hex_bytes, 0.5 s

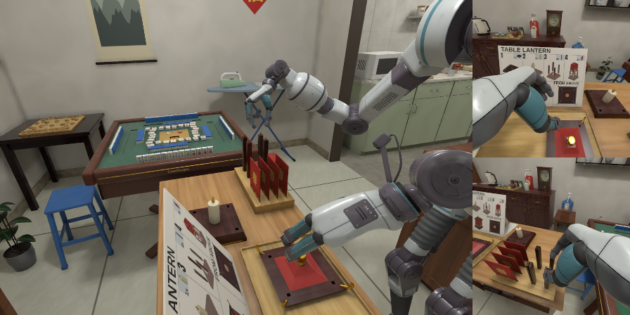R 92 334 1002, 11 88 -45, -97 0 -25, 20, tips 21 30 153, 22 87 155, 9 54 93. L 131 368 382, -27 84 48, 87 1 49, 57, tips 22 -20 153, 30 -97 154, 5 -97 154. Camera 576, -1 44 90, 100 3 0

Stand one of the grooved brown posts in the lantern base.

7E77F18BE800800800D4F80080080080080080080080080080080080080080080084F800800800800800800800800800
